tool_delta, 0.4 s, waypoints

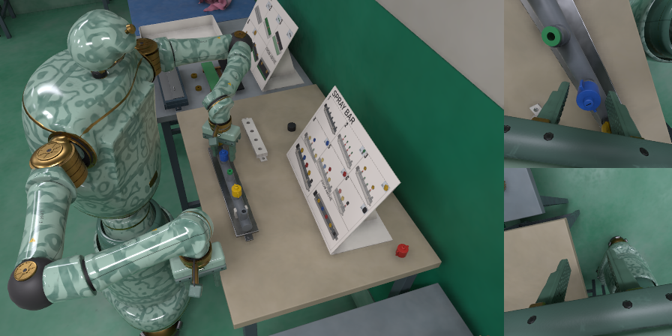R -138 867 464, 0 100 0, -95 0 -31, 52. L -120 938 964, 0 100 0, -91 0 41, 51. Base. Camera 1023, -2 72 69, 100 3 0

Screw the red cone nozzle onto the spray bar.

R499501499500500512500 L500501492500500500501 B500500500
